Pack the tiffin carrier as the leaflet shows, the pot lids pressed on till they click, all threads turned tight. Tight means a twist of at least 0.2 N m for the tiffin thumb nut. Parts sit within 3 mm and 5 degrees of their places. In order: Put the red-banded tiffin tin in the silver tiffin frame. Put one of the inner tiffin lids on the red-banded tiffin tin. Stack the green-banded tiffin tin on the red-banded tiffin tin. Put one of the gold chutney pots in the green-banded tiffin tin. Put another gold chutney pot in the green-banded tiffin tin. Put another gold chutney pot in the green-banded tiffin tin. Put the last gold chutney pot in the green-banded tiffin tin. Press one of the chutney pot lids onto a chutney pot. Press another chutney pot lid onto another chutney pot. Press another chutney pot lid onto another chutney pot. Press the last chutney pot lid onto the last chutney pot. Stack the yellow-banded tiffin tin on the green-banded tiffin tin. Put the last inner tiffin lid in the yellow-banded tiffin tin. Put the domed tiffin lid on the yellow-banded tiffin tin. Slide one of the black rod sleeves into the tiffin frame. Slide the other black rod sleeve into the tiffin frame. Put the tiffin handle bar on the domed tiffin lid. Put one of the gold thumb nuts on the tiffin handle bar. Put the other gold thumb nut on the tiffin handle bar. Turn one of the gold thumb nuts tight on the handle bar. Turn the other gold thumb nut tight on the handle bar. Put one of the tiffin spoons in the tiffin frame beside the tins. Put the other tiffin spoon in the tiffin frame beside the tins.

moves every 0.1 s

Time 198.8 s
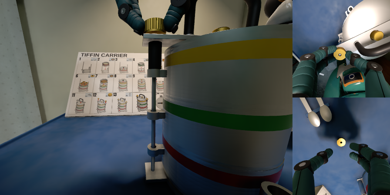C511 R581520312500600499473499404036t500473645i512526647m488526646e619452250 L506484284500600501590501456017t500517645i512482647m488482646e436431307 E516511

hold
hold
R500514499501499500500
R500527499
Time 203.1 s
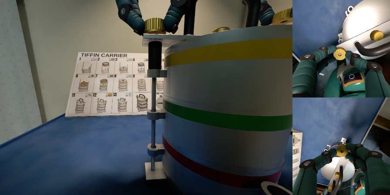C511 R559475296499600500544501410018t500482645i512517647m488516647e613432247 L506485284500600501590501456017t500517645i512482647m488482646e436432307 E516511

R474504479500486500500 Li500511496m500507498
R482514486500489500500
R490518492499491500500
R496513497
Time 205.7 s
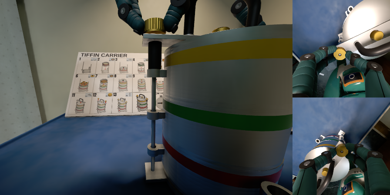C511 R549485288499600500562501422018t500482645i512517646m488516646e613435249 L506484284500600501590501456017t500517645i512483647m488482646e436431307 E516511

R500500501500515500500 L500500500500520500500t500494498i500506498m500504499
R501500501500531500500t500508497i500493498m500494498 L500500500500541500500t500499500i500501500m500501500
R501501501500537500500t500507497i500494498 L500501500500549501500t500499500i500501500e504513507
R501501500499538501500t500507498i500495498m500495498 L500501500500549501500t500499500i500501500m500501500
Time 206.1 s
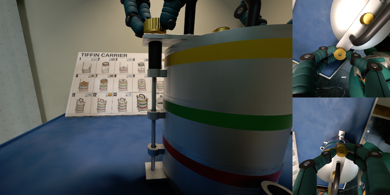C511 R549485288499600500524500403018t500482645i512517646m488516646e612434249 L506484284500600502552502415019t500518646i512481647m488481647e437435309 E516511

R501500500499538501500t500506498 L500500500500549501500
R501500500500537500500t500507498e498491495 L499500500500549501500e503513506
R501500500500537500500t500508497 L499501500500549501500t500498499
R501501500500538500500t500506498i500496499m500496499 L499501500500550501500t500502499i500498499m500497499
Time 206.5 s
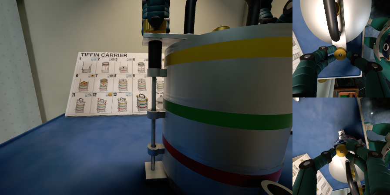C511 R549484288498600500469500405018t500481645i512517646m488516646e612431247 L506484284500600502482502402020t500518646i512481647m488481647e439441312 E516511

R501501500499538500500t500502500i500499500m500499500 L499500501500550501500t500507499i500494499m500493499e500507502
R501500500499532500500t500499500i500501500m500501500 L499500501500542500500t500508499i500493499m500492499e496498499
R501500500500501500500t500498500i500502500m500502500 L500499500500507500500i500496500m500496500
R500500501501467500500t500497500i500503500m500503500 L501500500500470500500t500502500m500500501e497488495
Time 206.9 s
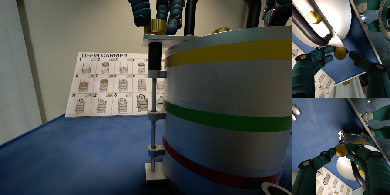C511 R550485288499600500451499413022t500479646i512519647m488518647e611429246 L506484284500600502452501412034t500526645i512476646m488474646e439442312 E516511

R500500501501451500500t500496500i500504500m500504500e501508505 L501500500500452499500t500499500
R499500500500449500500 L501500500500449499500
R499499500500448500500m500503500 L501499500500448499500
R499501500501448500500t500505500i500495500m500496500 L501500500500448499500t500497500i500504500m500505499e496486493
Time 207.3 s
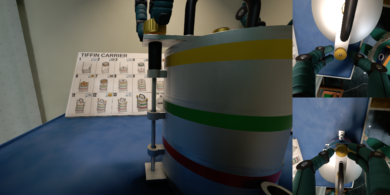C511 R549485288498600500525500403029t500476646i512522647m488522647e612433248 L506484284500600502526502404032t500525645i512476646m488476647e437436309 E516511

R499500500501448500500i500495500m500495500 L501500500500448499500t500496500m500506499
R499500499501448499500t500506500i500495500e500507505 L500500500500448499500t500496500i500505500m500506500
R499500500501448499500t500503499i500498499m500498499 L500500501500448499500t500496500i500505500m500504500
R500500500500455500500t500507497i500494498m500495498 L500500501500456499500t500498500i500501500m500501500
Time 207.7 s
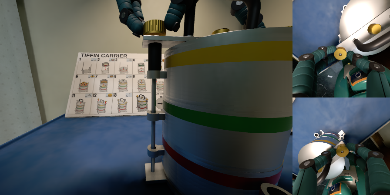C511 R549485288499600500585501447021t500481646i512519647m488518647e613437250 L506485285500600502585501448022t500520645i512481646m488481647e435430306 E516511

R501500501500491500500t500510496i500491497m500492497 L501501500500491500500t500494498i500504498m500505498e500497498
R501500501500529500500t500505498i500494498m500496499e499493496 L500500500500529501500t500487495i500509496m500510496
R501500501500548500500t500507497i500494498m500494498 L500500499500548501500t500487495i500510497m500511496
R501499501499553500500t500508497i500493498 L500499500500552501500e503513508
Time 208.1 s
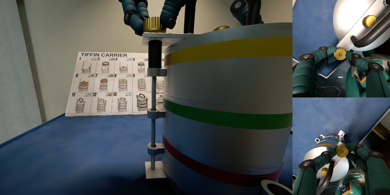C511 R549484288499600500565501424019t500482645i512518646m488517646e613436250 L506484284500600502566502425018t500517644i512483645m488482646e436432307 E516511

R501499501499553501500t500509496i500493497m500493497 L499499500500552501500t500488496i500510498m500511497
R501500500500552501500t500510496i500491497m500492497 L499500500500552501500i500509497m500510497
R501500500500552500500 L500500500499552501500t500489496e503514507
R501499500499552500500t500508497i500493498m500494498e497489494 L500499500499552501500t500492497i500506498m500507498
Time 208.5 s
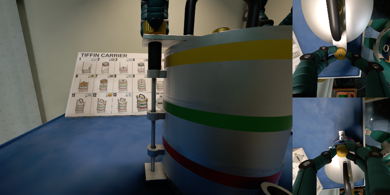C511 R549485288498600500493500400018t500482645i512518646m488517646e612432247 L506485284499600502494502400017t500518645i512484646m488483646e437438310 E516511

R501499500499552500500t500503499i500498499m500498499 L499499500500552500500t500497499i500502499m500502499
R501499500500545500500t500499500i500501500m500501500 L500500500500545500500t500501500i500499500m500499500
R500499500500509500500t500498500i500502500m500502500 L500500500500509500500t500502500i500498500m500498500e502501500
R500500500500471500500t500497500i500503500m500503500 L501500500500471500500t500503500i500497500m500497500
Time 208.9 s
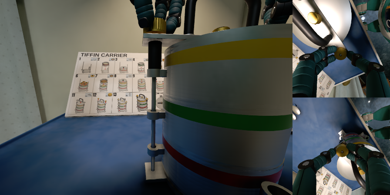C511 R550485288499600500445499416022t500480645i512519646m488519646e611429246 L506484284500600501446501416021t500520645i512482646m488481646e439442312 E516511

R499500500500452500500t500497500i500503500m500503500e502507504 L501500500500452500500t500503500i500496500m500497500
R499501500501448500500m500503500 L501500500500448500500e495484493
R499500500501448500500t500498500i500502500 L500500500500448499500i500497500m500498500
R499500499500448499500t500503500i500496500m500497500 L500500500500448499500t500497500i500503500m500504500
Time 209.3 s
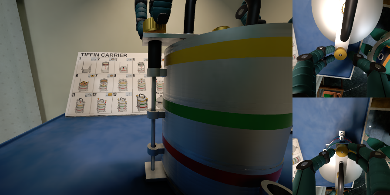C511 R549484288498600500525500403028t500477645i512522647m488522646e612433248 L506484284500600501526502403027t500523645i512478646m488478646e437436309 E516511

R499500500500448499500 L501500500500448499500t500496500e496486493
R499500500501448500500i500495500 L501500501500448499500
R500500500501449500500t500501500i500499500m500499500 L500500501500449499500t500501500i500499500m500501500
R500501500500456500500t500508497i500493497m500494498e501507504 L500500500500455500500t500493498i500505499m500507498e497488493
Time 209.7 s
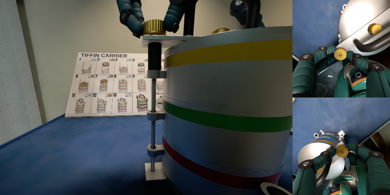C511 R549485288499600500585501447022t500480645i512519647m488519646e613438251 L506485285500600501585501448022t500520645i512481646m488481647e435431307 E516511

R500500500500491500500t500515494i500487495m500488496 L500499500500491500500t500484493i500511496m500513495
R500500500500529500500t500518492i500485494m500485494 L500500500500530500500t500482493i500513496m500514495
R501500501500548500500i500487495 L500500500500548501500t500488495i500508497m500510496e503512507
R501499501499551500500t500513495i500490497m500490497 L500499500500551501500t500488496i500509498m500511497
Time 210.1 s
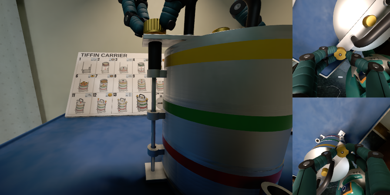C511 R549485288499600500565501424017t500483644i512517646m488517645e613436250 L506485284499600501566501425017t500518644i512483646m488483646e436432307 E516511

R501499500499552501500e498488493 L500499500500552500500i500509497m500511496
R501499500500552501500t500515494i500489496m500488496 L500500500500552500500t500487495m500512496
R501499500500552500500t500512496i500491497m500490497 L500500500500552501500e505512506
R501500500500552500500t500509497i500493498m500493498 L500500500500552501500t500489496i500507498m500509497
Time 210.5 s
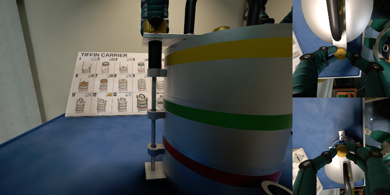C511 R550485288499600500484500401018t500482644i512517646m488517646e612432247 L506484284499600501485501401017t500518645i512484646m488483646e437438310 E516511

R501500500499552500500t500503499i500498499m500498499 L500500500500552501500t500496499i500502499m500503499
R501500499499545501500t500499500i500501500m500501500 L500500500500545500500t500501500i500499500m500499500e504512505
R500500500500509500500t500498500i500502500m500502500 L500500500500509500500t500502500i500498500m500498500
R499500500501471500500t500497500i500503500m500503500 L500500500500471500500t500503500i500497500m500497500
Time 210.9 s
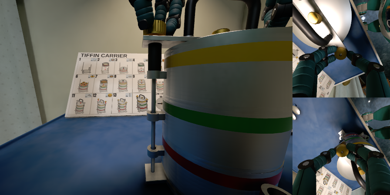C511 R550485288499600500451499413022t500480645i512519646m488519646e611429246 L505485284500600502452501412022t500520645i512482646m488481647e439442312 E516511

R499500500500452500500 L501500500500452500500t500503500i500496500m500496500e497486494
R500500500500448499500i500502500e501508505 L501500500500448499500t500503500
R499500500501448499500t500499500i500502500m500502500 L501500500500448499500i500497500m500497500
R499499500501448500500t500502501i500497501m500497501 L500499500500448499500t500496500i500503501m500505500
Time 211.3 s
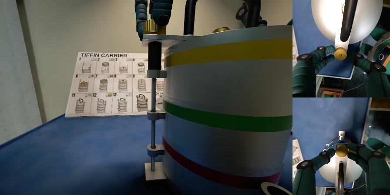C511 R549485288499600500525501403026t500478645i512521646m488522646e612433248 L506485284500600502526502404028t500523645i512478646m488478647e437436309 E516511

R499500500500448500500t500503501m500496501 L500500500500448499500m500505500e496484491
R499500500500448500500i500496500e501507504 L501500500500449499500m500505500
R499500499501448500500t500503499m500497499 L501500500500449499500i500501499m500502499
R500500500501456500500t500508497i500493497m500494497 L500500501500455499500t500492497i500506497m500507497
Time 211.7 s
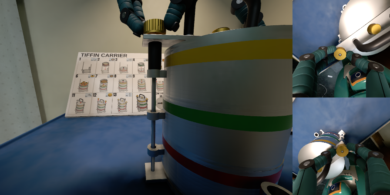C511 R549485288498600500585502447021t500481645i512519647m488518647e613437250 L506485285500600502585501448021t500519645i512481646m488481647e435430306 E516511

R500501500500491499500t500512495i500489496m500490496 L500500500500491500500t500487495i500510496m500512496
R500500501500529500500t500509497i500492498m500493498 L500500500500529501500t500486494i500510497m500512496
R501500501500548500500t500508497i500494498m500494498 L500499500500548501500t500485494i500511497m500513496e503510506
R501499501499552500500i500493498 L500499500500552501500m500512496
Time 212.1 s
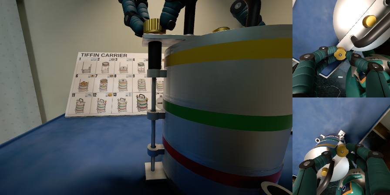C511 R549485288499600500557501418018t500482645i512518646m488517646e613436250 L506484284499600502558502419017t500517645i512483646m488483646e436432307 E516511

R501500501499552500500t500509497m500493498e499488493 L499499500500552500500
R501500501500552501500i500492497 L499500500500552500500t500487495i500509497m500511496
R501500500500552500500t500510496m500492497 L499500500500552501500t500488495m500510497
R501500500499552500500t500508497i500493498m500494498 L500499500500552501500t500491497i500506498m500507498e506513506
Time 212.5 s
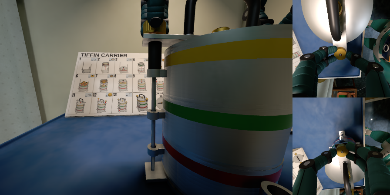C511 R549485288499600500493500400018t500482645i512518646m488517646e612432247 L506484284500600502494502400017t500518645i512483646m488483646e437438310 E516511

R501500500499552500500t500503499i500498499m500498499 L500499500500551501500t500497499i500502499m500503499
R501500499500545500500t500499500i500501500m500501500 L500500500500544501500t500501500i500499500m500499500
R501500499500509500500t500498500i500502500m500503500e500496497 L500500500500510500500t500502500i500498500m500498500e500501500
R500500500500471500500t500497500i500504500m500504500 L500500500500471500500t500503500i500497500m500497500
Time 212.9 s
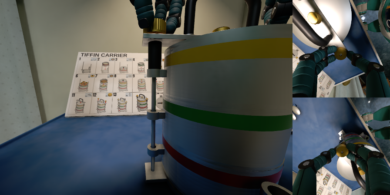C511 R550485288499600500445499416021t500481645i512519646m488519646e611429246 L506484284500600502446501416021t500520645i512482646m488481647e439442312 E516511

R499500500501452500500t500496500i500504500m500504500 L500499500500452500500t500503500i500496500m500496500
R499500500501448500500t500497500 L501500500500448499500e496487494
R499500500500448500500m500502500 L501500500500448499500i500497500
R499500500500448500500t500503500i500496500m500496500e501508505 L500500500500449499500t500496500i500503500m500505500e495484492
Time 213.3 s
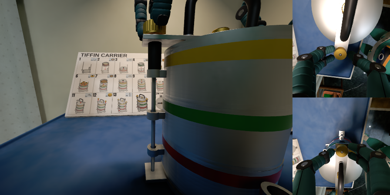C511 R549485288498600500525500403028t500477645i512523646m488523646e612434248 L506485284499600501526502403027t500523645i512478646m488478647e437436310 E516511

R499500500501448500500 L501500501500448499500m500505500
R499499500501449499500t500504500 L501500500500448499500t500496500m500505500
R500501499500449499500t500500501i500499500m500499500 L501500500500448499500t500499500i500499500m500501500e497485491
R500500500500452500500t500506498i500495498m500495498e501508504 L500500501500452499500t500493498i500504499m500506498
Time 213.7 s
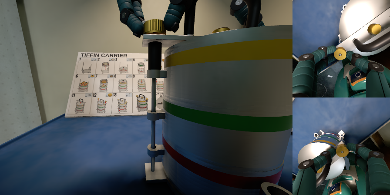C511 R549485288499600500585501447022t500480645i512519647m488519646e613438251 L506484285500600502586501448021t500519645i512481646m488481647e435430306 E516511

R500500500501469500500t500515494i500488496m500489496 L500500500500470500500t500487495i500509497m500512496
Rt500520491i500484494m500484494 L500500500500489500500t500486494i500510496m500512495
R500500500500498500500t500516493i500488496m500488496 Lt500491496i500506498m500508497
Rt500511496i500491498m500491498 Lt500490496i500507498m500509497
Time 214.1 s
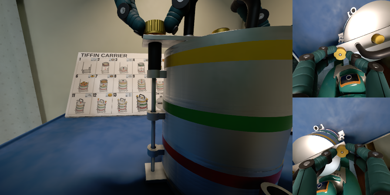C511 R549485288499600500593501464017t500483644i512517646m488517646e613439251 L506485285500600501594501465018t500518645i512483645m488482646e435428305 E516511

Ri500492498 Lt500490497i500506499
R500499500500504500500t500510497 L500499500500504500500
R500500500500522500500i500493497m500492497 L500499500500521500500i500507498
R500500501499541500500t500509497i500494498m500493498 L500500500500540501500
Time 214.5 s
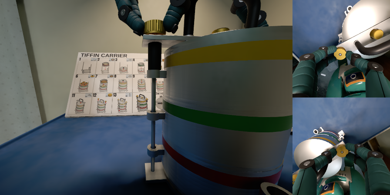C511 R549485288499600500583501444018t500482645i512517646m488517646e613438251 L506485284500600502584501446018t500518645i512483646m488482646e435429305 E516511

R500500501499550501500t500508497 L500500500500550501500t500491497i500506498m500508498
R500500501500552501500t500507497i500495498m500494498e499488493 L500500500500552501500t500492497i500505498m500507498e503513507
R501500500500552500500 L499500500500552500500
R500500500500552500500t500506498i500495499m500494498 L499499500500552500500
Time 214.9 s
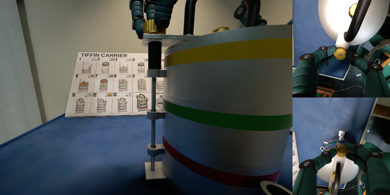C511 R549485288499600500531500405018t500482645i512517646m488517646e612434248 L506484284500600502532502405018t500518645i512483646m488482647e436435309 E516511

R500500500499552500500i500496499m500495498 L500500501500552501500t500493497m500506498e504512506
R501500500499552501500t500505498m500496498 L500500501500552501500t500495498i500503499m500504498
R501500500500552501500t500502499i500499499m500499499e498489493 L500500501500552501500t500498500i500501500m500501500
R500500499500545500500t500499500i500501500m500501500 L500500501500544501500t500501500i500499500m500499500
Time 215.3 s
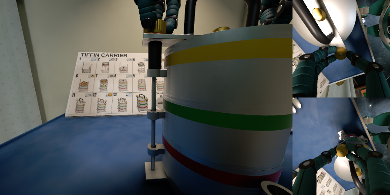C511 R550485288498600500456499410019t500481645i512517646m488518646e612430246 L506484284500600502457501410019t500519645i512483646m488482646e438441312 E516511

R500500499500510500500t500498500i500502500m500502500 L500500501500509500500t500501500i500497500m500497500
R499500500500471500500t500497500i500503500m500503500 L500501500500471500500t500502499i500496500m500496500
R499500501500452500500t500497500i500504500m500504500 L501500500500452499500t500503499i500495500m500495500e494486494
R499500500500448499500e501507505 L501500500500448499500i500497500
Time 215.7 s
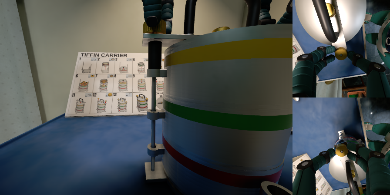C511 R549485288498600500486499401026t500478645i512521646m488521646e612431247 L506484285500600502488502401027t500522645i512479646m488478647e438439311 E516511

R500500500501448499500t500498500m500503500 L500500500500448499500t500502500i500499500
R499499500501448500500t500504500i500497500m500497500 L501499500500448499500t500497501i500503501m500505500
R499501500500448500500 L501500500500448500500e497486493
R500500500500449500500 L501500500500449500500t500496501i500504501
